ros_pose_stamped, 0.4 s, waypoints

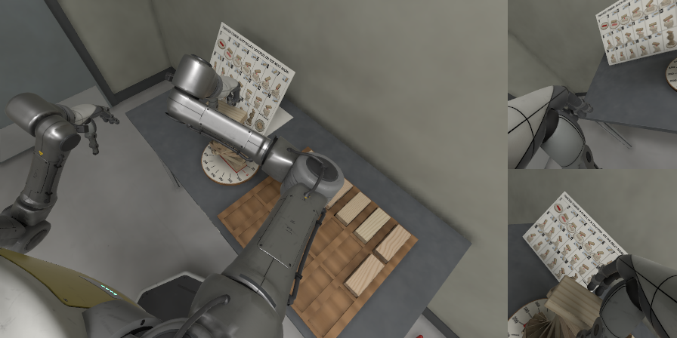R 669 13 1004, 0 0 -100, 99 -15 0, 62, tips 12 11 134, 26 89 135, 7 90 135, -11 45 67. L 476 337 949, -1 0 -100, -97 -26 1, 104, tips 9 10 133, 25 -112 135, 6 -113 135, -11 -113 131. Base. Camera 175 -276 1587, 48 19 -86, 37 -93 1
right_pose: {position: {x: 0.6692, y: 0.0128, z: 1.0039}, orientation: {x: -0.759, y: -0.651, z: 0.000, w: 0.001}}
right_gripper: {position: 0.0619}
right_thumb: {thumb_x: 0.0122, thumb_y: 0.0114, thumb_z: 0.1338}
right_index: {index_x: 0.0260, index_y: 0.0893, index_z: 0.1354}
right_middle: {middle_x: 0.0073, middle_y: 0.0896, middle_z: 0.1354}
right_ring: {ring_x: -0.0107, ring_y: 0.0450, ring_z: 0.0671}
left_pose: {position: {x: 0.4758, y: 0.3370, z: 0.9486}, orientation: {x: 0.793, y: -0.609, z: -0.002, w: 0.004}}
left_gripper: {position: 0.1037}
left_thumb: {thumb_x: 0.0088, thumb_y: 0.0099, thumb_z: 0.1331}
left_index: {index_x: 0.0249, index_y: -0.1125, index_z: 0.1348}
left_middle: {middle_x: 0.0065, middle_y: -0.1126, middle_z: 0.1353}
left_ring: {ring_x: -0.0114, ring_y: -0.1133, ring_z: 0.1313}
base: {forward: 0.0000, left: 0.0000, turn_left: 0.000}

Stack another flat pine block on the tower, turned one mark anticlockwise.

right_pose: {position: {x: 0.6689, y: 0.0122, z: 1.0208}, orientation: {x: -0.759, y: -0.651, z: 0.000, w: 0.001}}
right_thumb: {thumb_x: 0.0117, thumb_y: 0.0117, thumb_z: 0.1338}
right_index: {index_x: 0.0253, index_y: 0.0895, index_z: 0.1354}
right_middle: {middle_x: 0.0065, middle_y: 0.0898, middle_z: 0.1355}
right_ring: {ring_x: -0.0107, ring_y: 0.0430, ring_z: 0.0711}
left_pose: {position: {x: 0.4758, y: 0.3370, z: 0.9485}, orientation: {x: 0.793, y: -0.609, z: -0.002, w: 0.003}}
base: {forward: -0.0001, left: 0.0000, turn_left: 0.000}
